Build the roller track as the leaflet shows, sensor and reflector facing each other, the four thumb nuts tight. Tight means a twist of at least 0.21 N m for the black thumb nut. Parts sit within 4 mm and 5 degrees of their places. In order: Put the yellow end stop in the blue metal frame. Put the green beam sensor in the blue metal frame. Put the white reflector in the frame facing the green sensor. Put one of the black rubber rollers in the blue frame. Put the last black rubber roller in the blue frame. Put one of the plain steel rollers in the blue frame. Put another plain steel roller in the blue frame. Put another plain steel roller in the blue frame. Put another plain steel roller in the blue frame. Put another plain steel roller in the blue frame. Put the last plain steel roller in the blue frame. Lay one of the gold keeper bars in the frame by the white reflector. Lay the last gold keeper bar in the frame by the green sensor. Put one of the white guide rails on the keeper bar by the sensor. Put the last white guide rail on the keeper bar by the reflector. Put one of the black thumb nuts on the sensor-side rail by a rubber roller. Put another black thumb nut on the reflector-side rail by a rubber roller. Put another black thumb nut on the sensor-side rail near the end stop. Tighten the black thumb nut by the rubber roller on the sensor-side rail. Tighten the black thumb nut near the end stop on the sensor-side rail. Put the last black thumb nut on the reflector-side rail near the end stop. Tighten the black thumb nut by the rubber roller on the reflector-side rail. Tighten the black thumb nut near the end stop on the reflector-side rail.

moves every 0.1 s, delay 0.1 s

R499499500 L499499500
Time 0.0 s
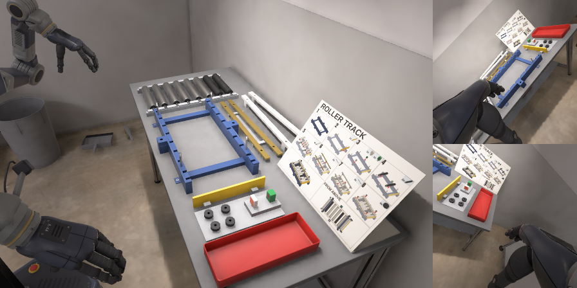C538 R441630323500600500600500507096t515488623i521606624m504606625r487607622l472604602e367631289 L375610498500600500400500493096t515512623i521394624m504394625r487393622l472396602e313622522

R499497500 L499497500
R499490500e500491500 L499491499e501491500
R499482500e500483500 L499482499e500483500
R499476499e501477500 L498476500e501477500
R498475499e502477500 L498474500e502476501
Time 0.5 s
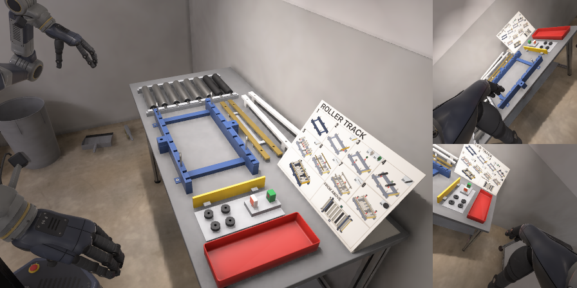C538 R441623323500600500600500507096t515488623i521606624m504606625r487607622l472604602e368624289 L375603498500600500400500493096t515512623i521394624m504394625r487393622l472396602e313615523

R499476500e502478500 L499477499e502477501
R499480500e501481501 L499480499e501481500
R499481500e500481501 L499480500e500481500
R499483500e498482500 L499483500e499483499
R498490499e497488500 L498490500e498490499
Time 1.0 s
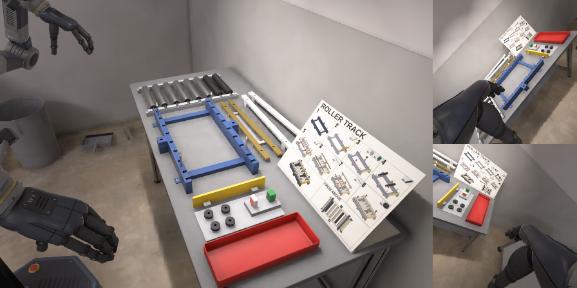C538 R441611324500600500600500507096t515488623i521606624m504606625r487607622l472604602e368613289 L375592498500600500400500493096t515512623i521394624m504394625r487393622l472396602e313604523

R498497499
hold
hold
L500499499
hold
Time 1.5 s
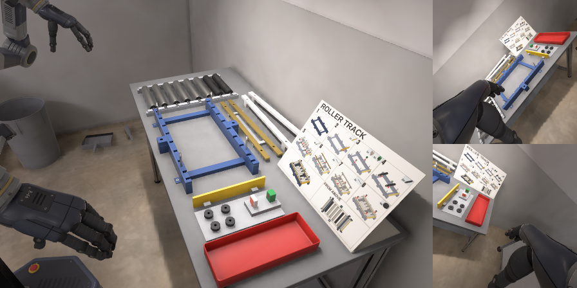C538 R441611323500600500600500507096t515488623i521606624m504606625r487607622l472604602e367612289 L375591498500600500400500493096t515512623i521394624m504394625r487393622l472396602e313603522

hold
Ri501500500r500489501l500498501 L498499500
R499499500i502500500m501500500r500458494l502476507
Ri502500500m502500500r502437467l506446496
Rm502500500r503451448l507440468
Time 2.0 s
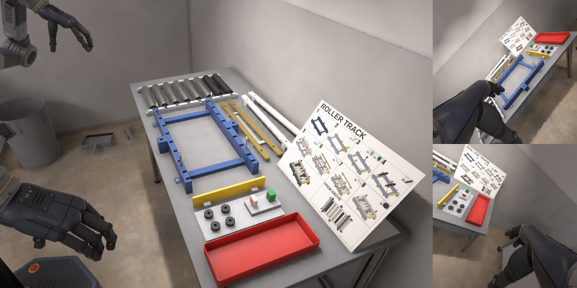C538 R440611323500600500600500507096t515488623i523605624m505606625r487575619l473587608e367612289 L375591498500600500400500493096t515512623i521394624m504394625r487393622l472396602e313603522

Rl505464455
Rl501490466
Rl500501485
Rr500500498
Rr500501496l500501497 B502501501
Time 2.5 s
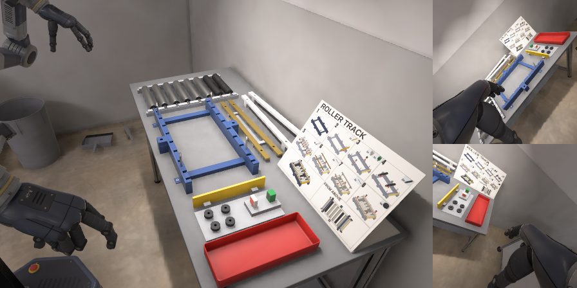C538 R441611323500600500600500507096t515488623i523606624m506606625r490539570l479538562e367612289 L375591498500600500400500493096t515512623i521394624m504394625r487393622l472396602e313603522

B506505503
Rr500500498 B512510505
Rr500500499 B519516507
B525521510
B530525513
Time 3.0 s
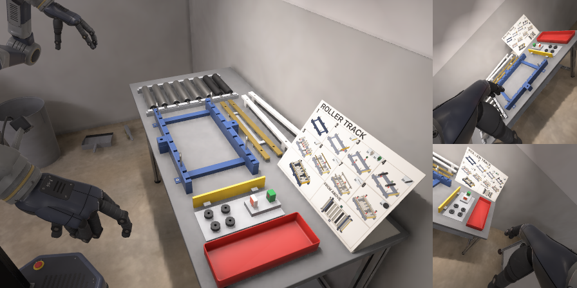C538 R447611331500600500600500509096t515488623i523606624m506606625r490540566l478539559e373612295 L379591504500600500400500491096t515512623i521394624m504394625r487393622l472396602e316603527

B534529515
B539534516
B543537518
B547540520
B549542521
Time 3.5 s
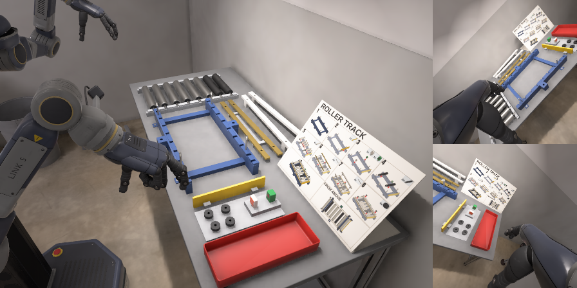C538 R473611364500600500599500516096t515488623i523606624m506606625r490540566l478539559e403612324 L393591532500600500401500484096t515512623i521394624m504394625r487393622l472396602e329603551

B551544522
B553545523
B554546523
B553546523
B553546522
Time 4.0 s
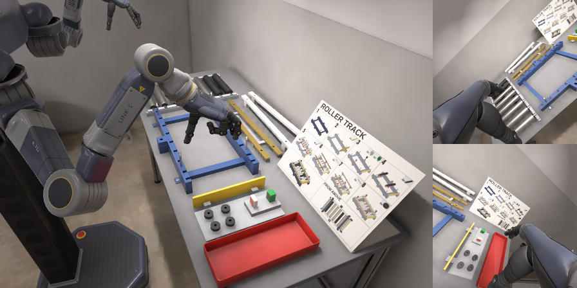C538 R499611402500600500597500523096t515488623i523606624m506606625r490540566l478539559e429612353 L406591564500600500403500476096t515512623i521394624m504394625r487393622l472396602e339603574

B552545522
B550542521
B546540520
B543537518
B539534517
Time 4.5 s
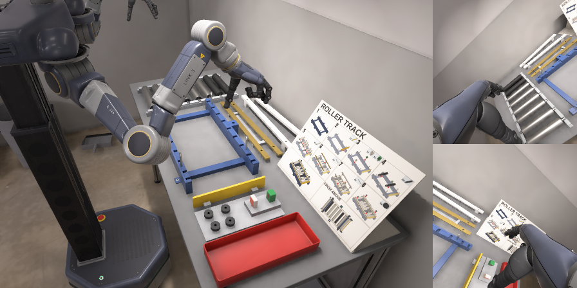C538 R523611444500600500595500531096t515488623i523606624m506606625r490540566l478539559e457612390 L417591598500600500405500469096t515512623i521394624m504394625r487393622l472396602e350603603

B535530515
B530525513
B525521510
B519516508
B513511506
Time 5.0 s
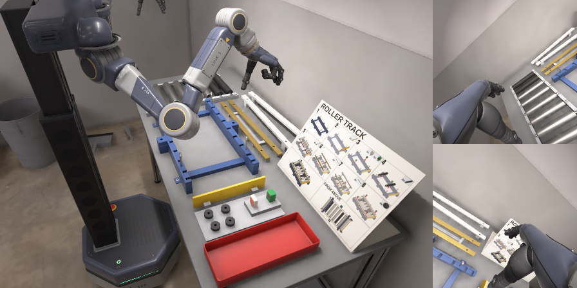C538 R536611472500600500593500536096t515488623i523606624m506606625r490540566l478539559e476612418 L422591620500600499407500464096t515512623i521394624m504394625r487393622l472396602e356603625

B507505503
hold
hold
hold
hold
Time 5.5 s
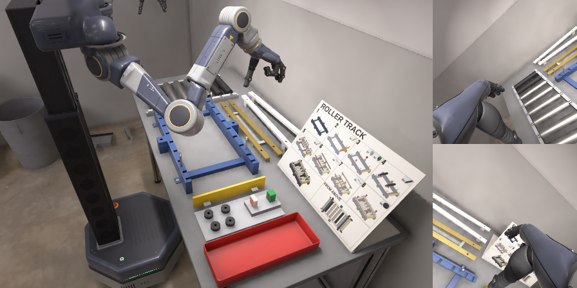C538 R537610474500600500593500537096t515488623i523606624m506606625r490540566l478539559e477612420 L422591621500600500407500463096t515512623i521394624m504394625r487393622l472396602e356603626

hold
hold
hold
hold
hold
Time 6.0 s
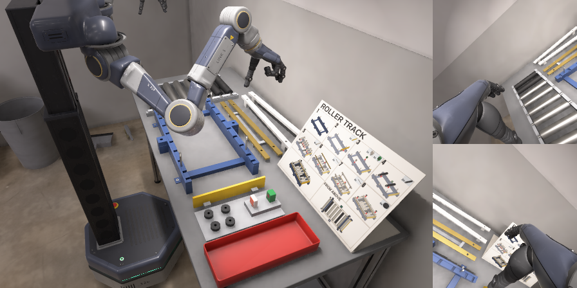C538 R537611475500600500593500537096t515488623i523606624m506606625r490540566l478539559e477612420 L423591622500600500407500463096t515512623i521394624m504394625r487393622l472396602e356603626

hold
R496506495500495500500t500508501i500489501m500492500
R493514490500490500500t500512501i500485501m500488500
R490520484500486500500t500513501i500487500m500488500
R489522481500484500500t500512500i501489500m500488500
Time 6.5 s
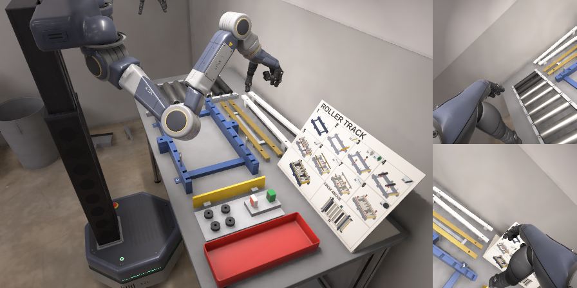C538 R535615472500600500589500546082t515498624i523592625m506597625r490540566l478539559e475615418 L423591622500600500407500463096t515512623i521394624m504394625r487393622l472396602e356603626

R489524480501482500500t500513500i501488500m500488500
R488525481500482500500t500512500i500488500m500488500
R488525482500482500500t500512500i500488500m500488500
R488525482500482500500t500510500i500489500m500488500
R488525481500482500500t500509500i500495500m500489500
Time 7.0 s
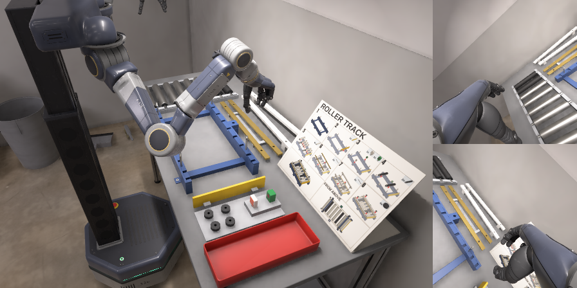C538 R529630460500600500566500575041t515518624i524572625m506575625r490540566l478539559e461628414 L423591622500600500407500463096t515512623i521394624m504394625r487393622l472396602e356603626

R488524481500482500500t500502500i500497500m500495500
R488524480500482500500t500503500m500497500e486507495
R488524480500482501500i500498500e488505495
R488525481500482501500t501511498i499494499m500494498r500501498l501500499e490505497
R489525482500482500500t500503499i500498499m500498499r500501500l501500500e491504498
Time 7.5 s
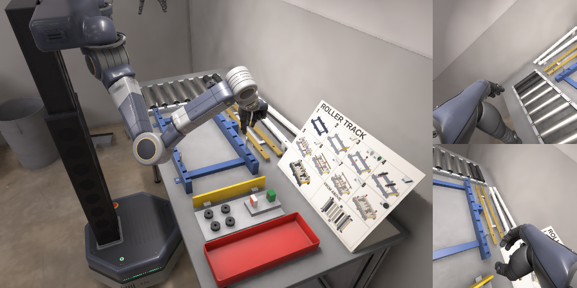C538 R523643450500600500538500593027t515525624i524567625m506568625r490540566l479539559e454633412 L423591622500600500407500463096t515512623i521394624m504394625r487393622l472396602e356603626

R489524481500482500500t500499500i500502500m500501500
R488524481500482500500r500500501l500500501
R488524481500482500500t500498501
R488525481500482500500e495496493
R488525481500482500500e495491489
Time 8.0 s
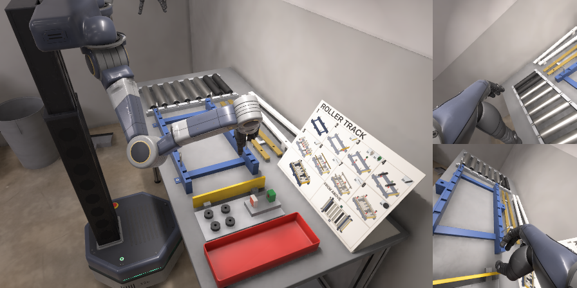C538 R518657440500600500504500600029t515524624i524569625m506568625r490541566l479539560e450633410 L423591622500600500407500463096t515512623i521394624m504394625r487393622l472396602e356603626

R489524481499482500500e496489488
R489523482500482500500e498489489
R489523482500483500500e499492493
R489522484500485500500
R491522486500487500500
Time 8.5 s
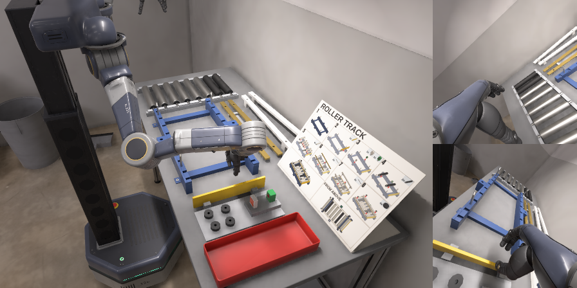C538 R512670430500600500472500596029t515525625i524569625m506568625r490541566l479539560e449629405 L423591622500600500407500463096t515512623i521394624m504394625r487393622l472396602e356603626

R494524491500491500500
R496523495499495500500
R498514498
R499504499500499499500
R499500500
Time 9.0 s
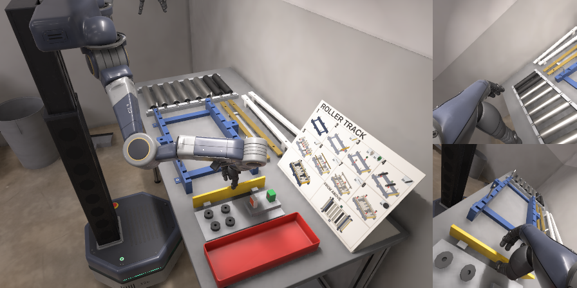C538 R511679427500600500463500593029t515525625i524569625m506568625r490541566l479539560e449630407 L423591622500600500407500463096t515512623i521394624m504394625r487393622l472396602e356603626

R499499500500500500500
R499500500t500505500i500496500m500497500
R498505502t500506500m500496500
R498510505t500506500i500495500m500496500
R498513504t500505500i500495500m500496500
R499515501t500505500i500495500m500496500
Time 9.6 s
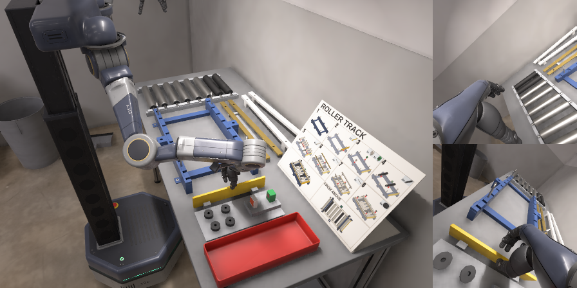C538 R510682428500600500463500593020t515530625i524565625m506565625r490541566l479539560e449632407 L423591622500600500407500463096t515512623i521394624m504394625r487393622l472396602e356603626

R499514500t500505500i500495500m500496500
R499512500t500505500i500495500m500496500
R499510500t500505500i500495500m500496500
R499508500t500505500i500495500m500496500
R499504500t500500499i500499500m500496501
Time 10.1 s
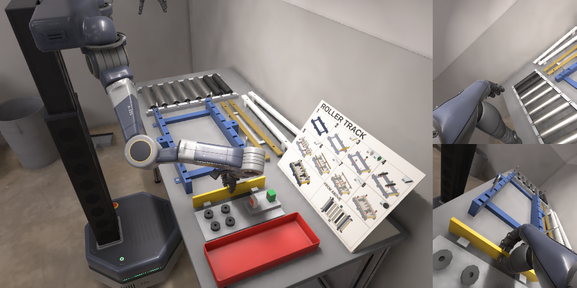C538 R510689429500600500463500593006t515537625i524558626m506559625r490541566l479539560e449634409 L423591622500600500407500463096t515512623i521394624m504394625r487393622l472396602e356603626

R499502500t500505498i499497499m500499499
Rt501514495i498494497m500496497r500500498l500500498
Rt502522492i498490496m500493495r500500497
Rt502523491i498489496m499491496l501500497
Rr500500497
